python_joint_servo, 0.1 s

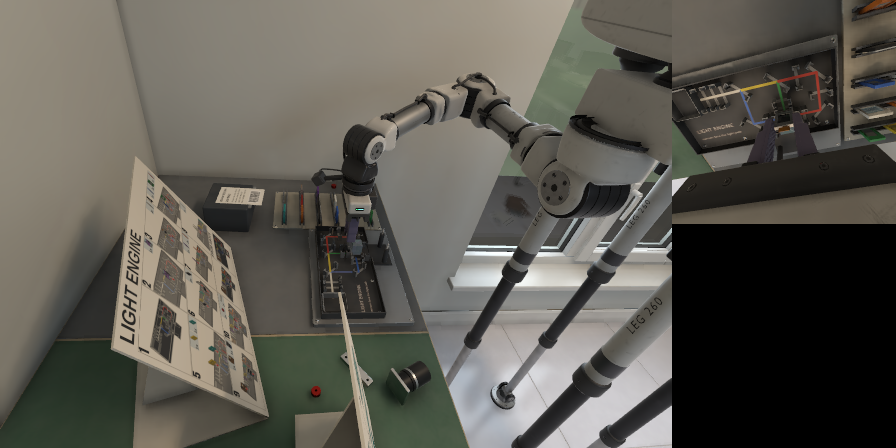R joints 85 97 -95 125 93 -82 40, 602 -154 883, 0 0 -100, -1 -100 0, 25. Torso joints 635. Base. Camera 751 476 1389, -14 -79 -60, -99 10 10
arm.servo_j([1.486, 1.699, -1.663, 2.185, 1.623, -1.425, 0.697])
arm.gripper.move(0.025)
torso.move(0.635)
base.move(0.000, 0.000, 0.000)

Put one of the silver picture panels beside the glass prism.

arm.servo_j([1.482, 1.680, -1.692, 2.184, 1.590, -1.412, 0.700])
arm.gripper.move(0.000)
